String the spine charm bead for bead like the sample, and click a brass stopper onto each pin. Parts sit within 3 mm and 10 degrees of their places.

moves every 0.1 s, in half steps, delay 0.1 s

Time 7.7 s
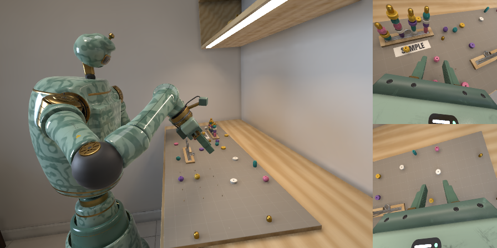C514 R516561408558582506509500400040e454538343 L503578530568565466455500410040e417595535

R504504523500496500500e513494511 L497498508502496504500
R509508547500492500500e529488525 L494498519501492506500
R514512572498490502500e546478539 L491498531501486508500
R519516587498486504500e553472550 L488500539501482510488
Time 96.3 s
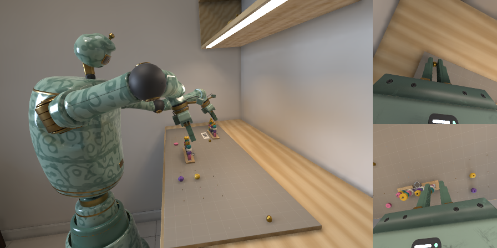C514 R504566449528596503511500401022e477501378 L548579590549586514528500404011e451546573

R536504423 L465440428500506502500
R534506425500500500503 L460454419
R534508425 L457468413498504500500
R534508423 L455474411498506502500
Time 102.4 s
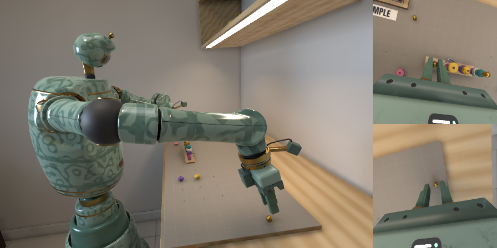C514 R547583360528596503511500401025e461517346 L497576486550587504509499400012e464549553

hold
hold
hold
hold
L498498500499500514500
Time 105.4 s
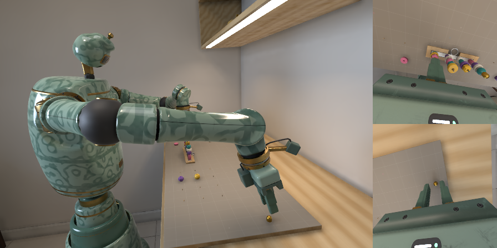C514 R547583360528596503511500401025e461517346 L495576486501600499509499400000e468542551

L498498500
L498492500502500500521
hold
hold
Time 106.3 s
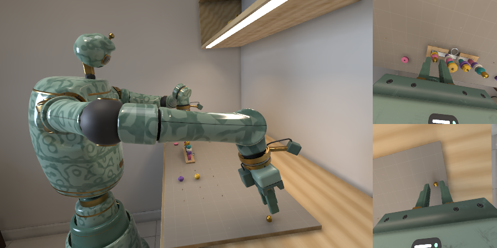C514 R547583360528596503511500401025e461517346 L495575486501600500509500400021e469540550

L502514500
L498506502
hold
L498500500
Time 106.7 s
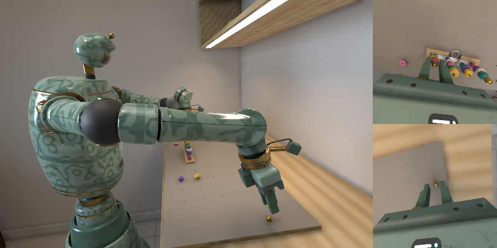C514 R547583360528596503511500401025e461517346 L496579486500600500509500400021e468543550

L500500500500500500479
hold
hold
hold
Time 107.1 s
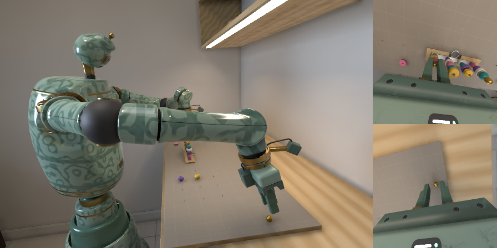C514 R547583360528596503511500401025e461517346 L496579486500600500509500400012e468543550

hold
L498496500
L498492500
hold
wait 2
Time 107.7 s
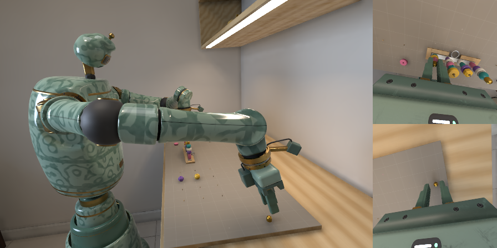C514 R547583360528596503511500401025e461517346 L496578486501600500509500400012e468542550

L498484500498500500500
L498474500
L498478500
L498492500
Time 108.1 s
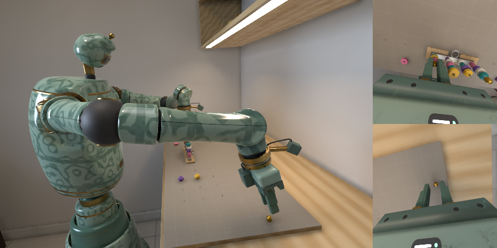C514 R547583360528596503511500401025e461517346 L496575486501600500509500400012e469540550

L500506500
L500514500e494522497
L498516500498500500500
L498516500498500500510
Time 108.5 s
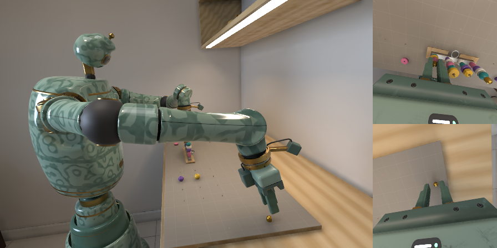C514 R547583360528596503511500401025e461517346 L496576486500600500509500400012e468541550

hold
L498500500
L494484499
L492470499
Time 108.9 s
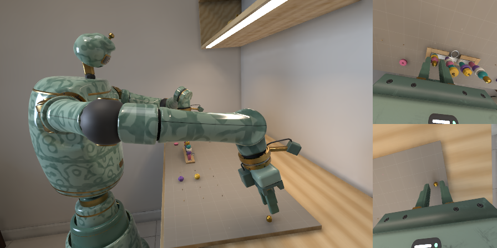C514 R547583360528596503511500401025e461517346 L496578486501600499509499400022e468543550

L494476499
hold
hold
L500498500500500500478
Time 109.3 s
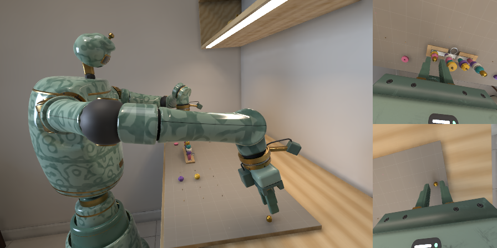C514 R547583360528596503511500401025e461517346 L495574486501600499509499400022e468540551

hold
hold
hold
L498500500
L498506500
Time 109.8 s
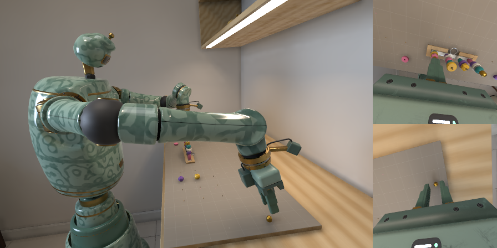C514 R547583360528596503511500401025e461517346 L495574486501600499509499400000e469540551

L498514500
L500518502
L500516502
L498522502
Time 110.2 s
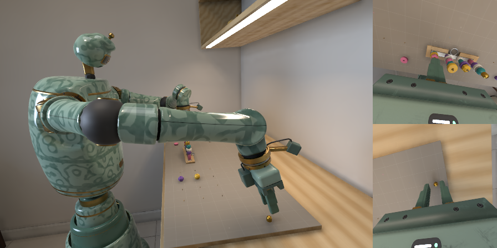C514 R547583360528596503511500401025e461517346 L495576485501600499509499400000e468541551

L500528502
L500530502
L498528502
L498518502
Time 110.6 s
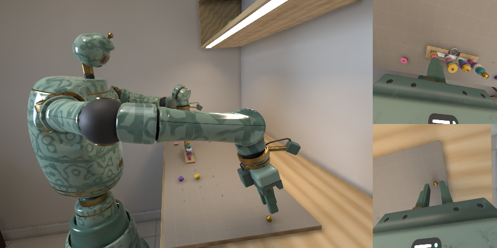C514 R547583360528596503511500401025e461517346 L495576485502600498509498400000e468542551

L504502500500500500510
R502500500 L504502500500500500505
hold
hold
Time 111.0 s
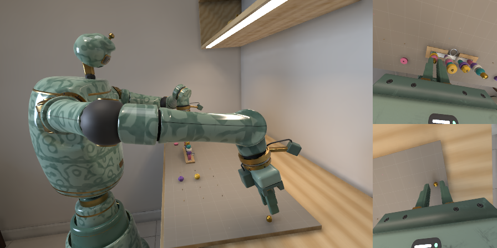C514 R547583360528596503511500401025e461517346 L496576486502600499509498400002e468541551

hold
L508498523500500498500
L517494548501500494500
L526488575499500490500
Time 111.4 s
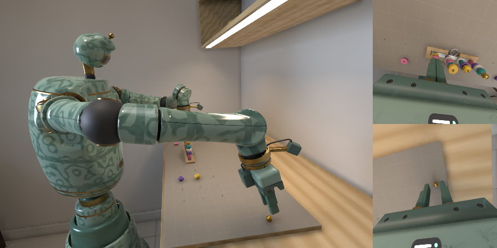C514 R547583360528596503511500401025e461517346 L496576487502600499509499400000e468541552

L532484592501500488500
L536484600501500486500e460510558
L537484601501500486535e458516552
L537484601501500486500e459514546
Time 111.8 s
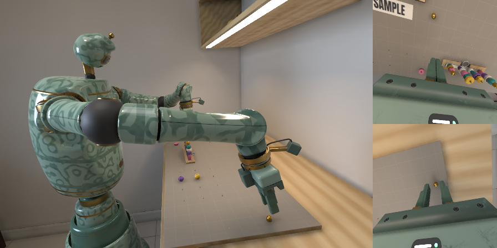C514 R547583360528596503511500401025e461517346 L503573505510599499509498400000e461542563

L537484603503500486500e459510542
L535484602503498486500e460512536
L536484600503498486500
L537486601503500486500
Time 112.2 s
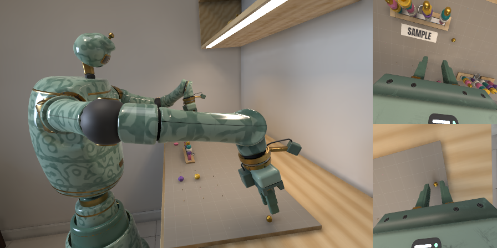C514 R547583360528596503511500401025e461517346 L511569526520598500509498400035e452545572

L537486601501500486500
L537486601501500486500
L536486600502500484500
L535486600502500484500e485514506
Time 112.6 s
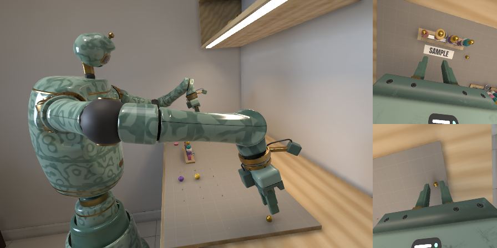C514 R547583360528596503511500401025e461517346 L519567547529596501509498400035e446547577

L537486601503498486500
L538488599503498486500
L538488599502500484500
L538490599502500484500
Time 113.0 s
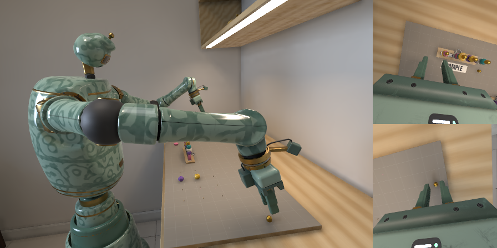C514 R547583360528596503511500401025e461517346 L527564569538592502509499400035e444548578

L536494596501500486500
L529500571503500490500
L520504542503500492500
L510502517
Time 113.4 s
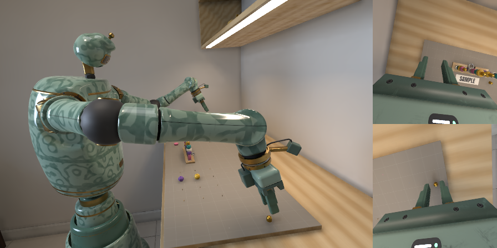C514 R547583360528596503511500401025e461517346 L534563588546589503508499400035e444547578

hold
hold
hold
hold
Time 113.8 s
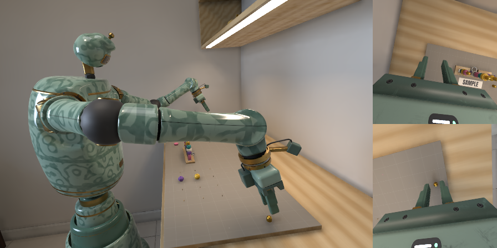C514 R547583360528596503511500401025e461517346 L536563591548588504508499400035e445547578

hold
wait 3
R500522500 L491486491
R502544502 L482476478500500502500
R500546502 L481476456500498504500
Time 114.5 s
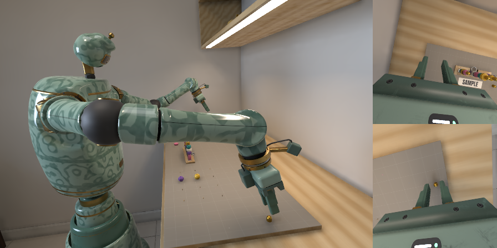C514 R547585360528596503511500401025e461518347 L535563590548588504508500400035e444547579

R500530502500500500475 L483482438500498504500
R498514498 L486492428497500506500
R498504500 L488500424497500506490e509510489
R498494500 L492506423499500506500e514510485
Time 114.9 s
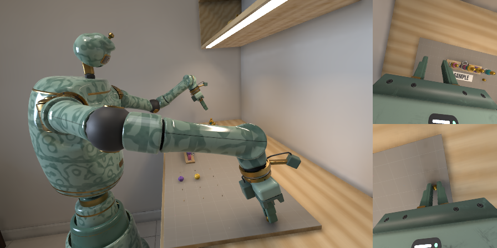C514 R547591360528596503511500401012e462521348 L531559578546589504509499400035e444547579

R496480504 L494508423499500506500e514508483
R488462521 L494510425499500506500e516506484
R477454546 L494512427499502506500e516506482
R466458569 L496516425499502506500e518506480
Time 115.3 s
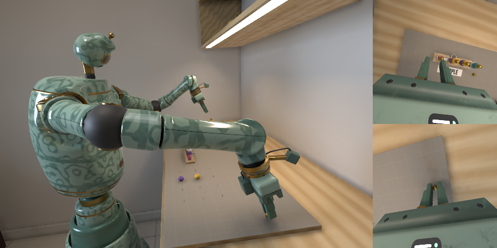C514 R547588362528596503511500401012e461519347 L530561562542591504510500400025e447549576

R461464582 L496516425497500506500e520506478
R456470590 L496518425e521510474
R456470592 L498518425500500504500
R456472592 L498522427499500506500
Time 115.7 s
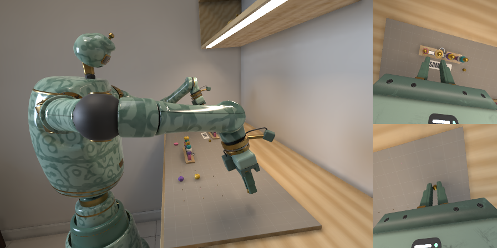C514 R539580378528596503511500401012e459514345 L529564546539592503509499400025e451550571

R456476592 L498524427499500506500
R458478594 L498524427499500506500
R458480592 L498526429
R456480592 L500528430498500504500
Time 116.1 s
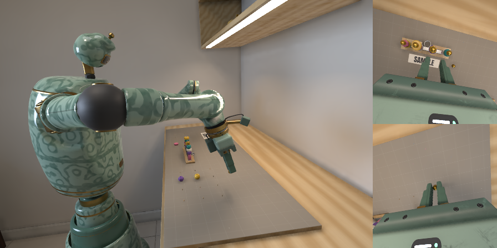C514 R530575398528596503511500401012e461510347 L529569531535594503510500400025e456551564

R456480594 L499532432497500506500
R456482594e528478541 L499536434499500506500e517520456
R456484592 L498540441500500504500e511524457
R456484594 L498536460
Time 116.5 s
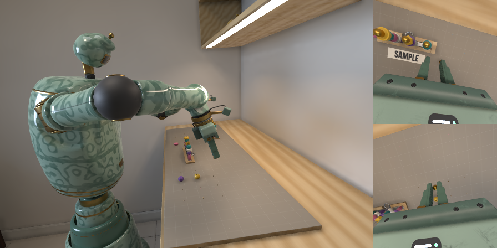C514 R521571417528596503511500401012e466507355 L529576516531595502510499400025e460554556

R456484596 L498526480500500502500
R456488596 L499514492
R454488594
R454492592
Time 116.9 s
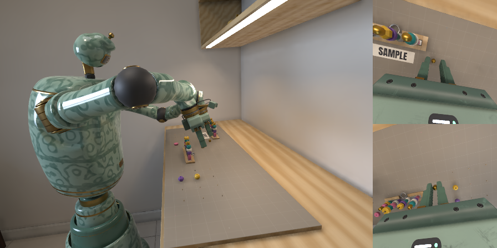C514 R511568437528596503511500401012e473503367 L529582511529596502510499400025e460557551

R456494594
R456500594
R458506588
R469514563
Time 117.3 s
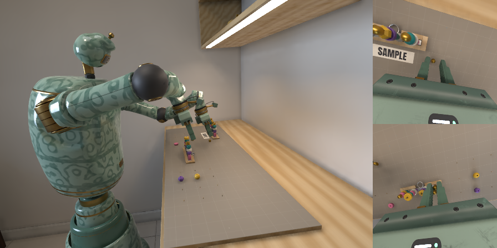C514 R502567457528596503511500401012e478502384 L529582511529596502510499400025e460557551

R482516536
R490512515
hold
hold
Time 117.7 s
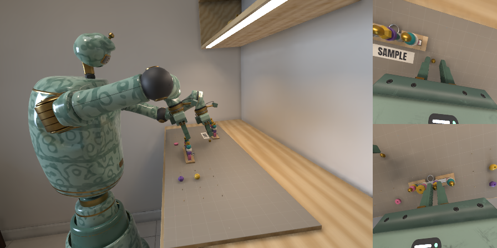C514 R497570466527596503511500401012e480504393 L529582511529596502510499400025e460557551

R500498498
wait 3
R500500498
hold
hold
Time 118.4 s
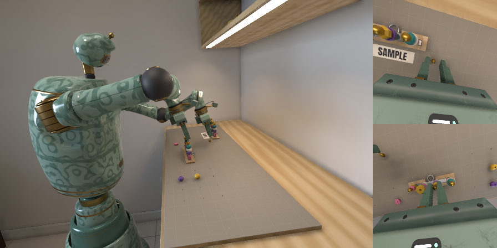C514 R497570466528596503511500401012e480504393 L529582511529596502510499400025e460557551

R498498500
hold
R498500500
R498504502
R496508502
R498512502
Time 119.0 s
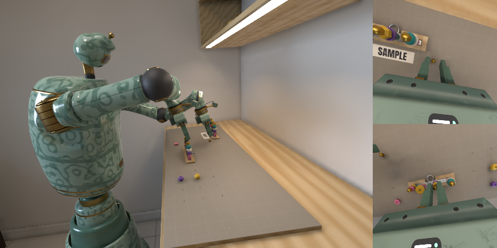C514 R497571466527596503511500401012e480504393 L529582511529596502510499400025e460557551

R498516502
R498520500
R498526500500500500500
R498530500
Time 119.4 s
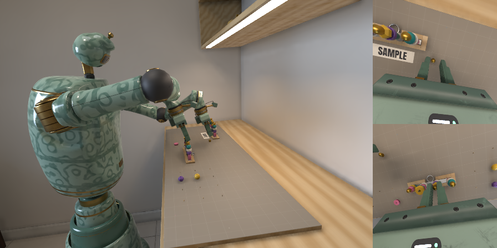C514 R497572466529596504511500401012e480505393 L529582510530595502510499400025e460557551

R498530500
R498530500
R500516502
R498502502
